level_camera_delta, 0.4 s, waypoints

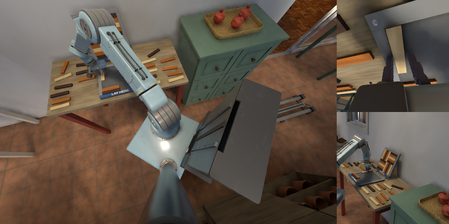R -496 651 557, 0 100 1, 96 0 28, 30. Camera 685, 0 93 37, 100 0 0

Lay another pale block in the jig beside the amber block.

R498485498500501500500
